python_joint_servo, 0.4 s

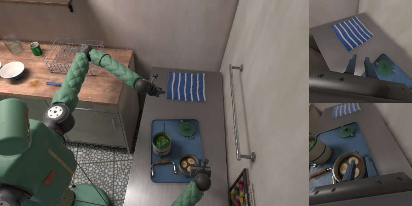R joints 71 7 -76 70 -77 55 -48, 853 309 103, -10 77 -64, 99 13 0, 30. L joints 92 103 -91 132 -135 84 82, 540 691 251, 44 55 -71, 78 -63 0, 24. Torso joints 697. Camera 756 -317 1427, -16 60 -78, 97 24 -2
right.servo_j([1.234, 0.119, -1.331, 1.216, -1.343, 0.955, -0.846])
right.gripper.move(0.030)
left.servo_j([1.605, 1.801, -1.582, 2.305, -2.350, 1.460, 1.430])
left.gripper.move(0.024)
torso.move(0.697)

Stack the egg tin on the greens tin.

right.servo_j([1.230, 0.101, -1.331, 1.182, -1.340, 0.959, -0.867])
